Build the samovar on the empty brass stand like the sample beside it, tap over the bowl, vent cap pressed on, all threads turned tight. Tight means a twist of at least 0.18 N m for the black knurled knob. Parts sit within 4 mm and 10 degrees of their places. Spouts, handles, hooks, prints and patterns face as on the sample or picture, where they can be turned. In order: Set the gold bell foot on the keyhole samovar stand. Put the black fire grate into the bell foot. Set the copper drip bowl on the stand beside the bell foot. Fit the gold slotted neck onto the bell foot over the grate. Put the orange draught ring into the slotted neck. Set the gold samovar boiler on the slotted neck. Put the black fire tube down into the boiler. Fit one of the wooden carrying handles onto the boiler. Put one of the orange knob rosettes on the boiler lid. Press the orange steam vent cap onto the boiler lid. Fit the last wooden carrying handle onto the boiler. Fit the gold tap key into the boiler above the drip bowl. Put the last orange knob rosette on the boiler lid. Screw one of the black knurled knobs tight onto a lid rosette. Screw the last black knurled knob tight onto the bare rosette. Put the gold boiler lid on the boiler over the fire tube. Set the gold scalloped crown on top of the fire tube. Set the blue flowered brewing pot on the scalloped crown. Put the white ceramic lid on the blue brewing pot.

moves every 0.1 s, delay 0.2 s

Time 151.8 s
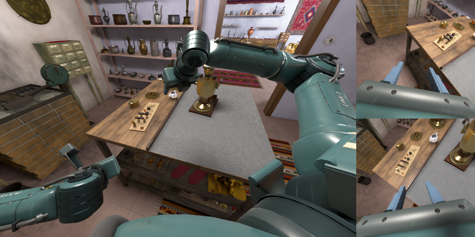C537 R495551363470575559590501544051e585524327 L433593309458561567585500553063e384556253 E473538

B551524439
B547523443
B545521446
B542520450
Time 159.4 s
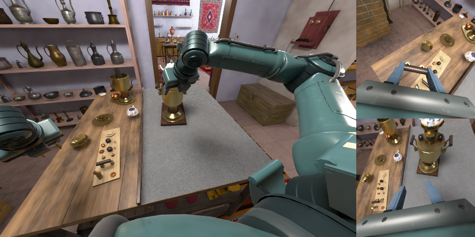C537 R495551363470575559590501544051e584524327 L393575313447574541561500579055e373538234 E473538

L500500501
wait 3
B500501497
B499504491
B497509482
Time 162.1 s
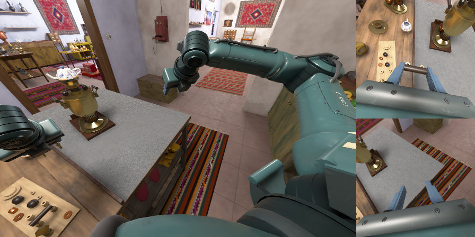C537 R495551363470575559590501544051e586524324 L393575313447574541561500579055e372538236 E473538

B496514471
B497509480
B498504490
hold
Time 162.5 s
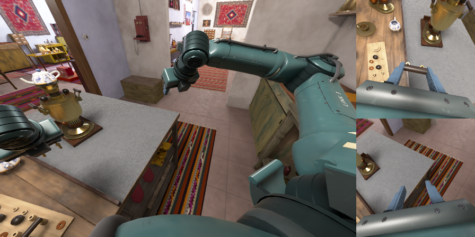C537 R495551363470575559590501544051e585524326 L393575313447574541561500579055e373538235 E473538

hold
hold
hold
hold
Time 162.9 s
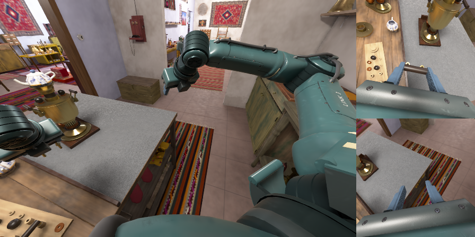C537 R495551363470575559590501544051e584524327 L393575313447574541562500579055e373538234 E473538

B499501498
B495503494
B490506488
B484509480
B479512473
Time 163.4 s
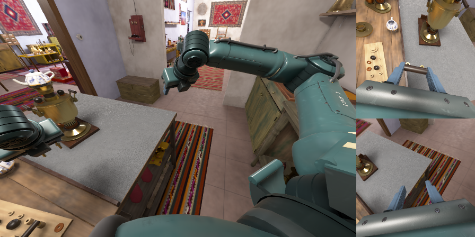C537 R495551363470575559590501544051e585524325 L393575313447574541561500579055e373538234 E473538

B473515467
B469518462
B465520456
B461523450
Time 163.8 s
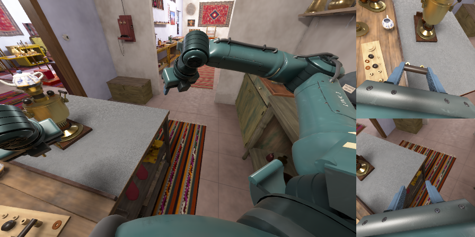C537 R495551363470575559590501544051e586524323 L393575313447574541561500579055e373538234 E473538

B457526445
B453528441
B450531437
B447533433
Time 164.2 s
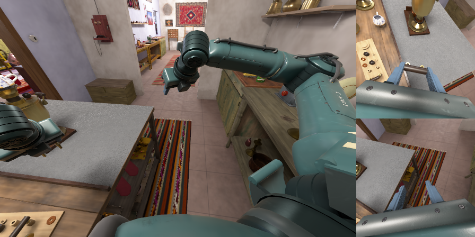C537 R495551363470575559590501544051e587524322 L393575313447574541561500579055e373538234 E473538

B445534430
B443536426
B442537425
B440538423
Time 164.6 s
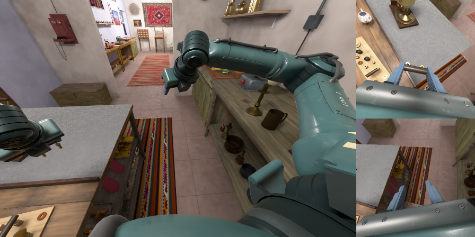C537 R495551363470575559590501544051e587524320 L393575313447574541561500579055e373538234 E473538

B439538422
B439538422
B439538422
B440538423
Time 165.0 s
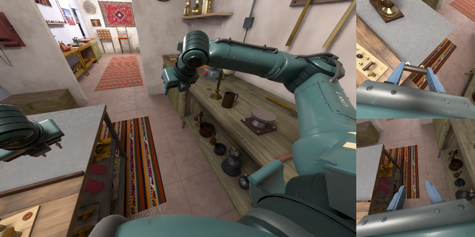C537 R495551363470575559590501544051e587524320 L393575313447574541561500579055e373538234 E473538

B441538424
B443536427
B445535429
B447533432
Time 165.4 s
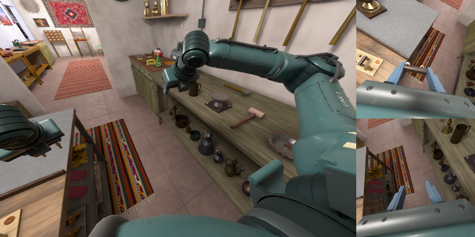C537 R495551363470575559590501544051e587524321 L393575313447574541561500579055e373538235 E473538

B449531435
B453529440
B456527444
B460524449
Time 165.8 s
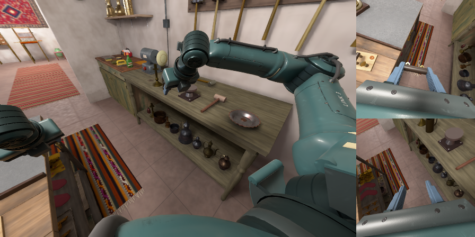C537 R495551363470575559590501544051e586524322 L393575313447574541561500579055e373538235 E473538

B464521454
B468518460
B473515466
B478513473
